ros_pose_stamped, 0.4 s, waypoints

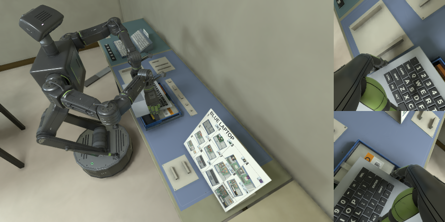R 515 -195 899, -3 40 -92, 21 -89 -40, 96, tips 15 -13 123, 21 106 124, 4 106 125, -12 107 121, -28 105 102. L 465 21 898, 17 -37 -91, 25 -88 40, 96, tips 15 13 123, 21 -108 123, 4 -107 125, -13 -107 121, -28 -104 102. Base. Camera 461 -955 1737, 11 63 -77, 98 -19 -2
right_pose: {position: {x: 0.5153, y: -0.1953, z: 0.8987}, orientation: {x: -0.973, y: -0.109, z: -0.007, w: 0.205}}
right_gripper: {position: 0.0960}
right_thumb: {thumb_x: 0.0152, thumb_y: -0.0125, thumb_z: 0.1228}
right_index: {index_x: 0.0210, index_y: 0.1060, index_z: 0.1241}
right_middle: {middle_x: 0.0042, middle_y: 0.1062, middle_z: 0.1253}
right_ring: {ring_x: -0.0120, ring_y: 0.1069, ring_z: 0.1214}
right_little: {little_x: -0.0279, little_y: 0.1047, little_z: 0.1019}
left_pose: {position: {x: 0.4652, y: 0.0208, z: 0.8981}, orientation: {x: 0.968, y: 0.141, z: 0.059, w: 0.198}}
left_gripper: {position: 0.0960}
left_thumb: {thumb_x: 0.0147, thumb_y: 0.0127, thumb_z: 0.1226}
left_index: {index_x: 0.0211, index_y: -0.1079, index_z: 0.1233}
left_middle: {middle_x: 0.0036, middle_y: -0.1066, middle_z: 0.1252}
left_ring: {ring_x: -0.0125, ring_y: -0.1067, ring_z: 0.1212}
left_little: {little_x: -0.0283, little_y: -0.1044, little_z: 0.1022}
base: {forward: 0.0000, left: 0.0000, turn_left: 0.000}

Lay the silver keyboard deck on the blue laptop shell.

right_pose: {position: {x: 0.5143, y: -0.1913, z: 0.8995}, orientation: {x: -0.972, y: -0.111, z: -0.007, w: 0.207}}
right_gripper: {position: 0.0878}
right_index: {index_x: 0.0203, index_y: 0.0909, index_z: 0.1271}
right_middle: {middle_x: 0.0042, middle_y: 0.1061, middle_z: 0.1253}
right_ring: {ring_x: -0.0122, ring_y: 0.1066, ring_z: 0.1220}
right_little: {little_x: -0.0278, little_y: 0.1046, little_z: 0.1019}
left_pose: {position: {x: 0.4659, y: 0.0171, z: 0.8999}, orientation: {x: 0.967, y: 0.136, z: 0.059, w: 0.206}}
left_index: {index_x: 0.0206, index_y: -0.1052, index_z: 0.1242}
left_middle: {middle_x: 0.0035, middle_y: -0.1062, middle_z: 0.1252}
left_ring: {ring_x: -0.0126, ring_y: -0.1024, ring_z: 0.1229}
left_little: {little_x: -0.0281, little_y: -0.1042, little_z: 0.1027}
base: {forward: 0.0000, left: 0.0001, turn_left: 0.000}
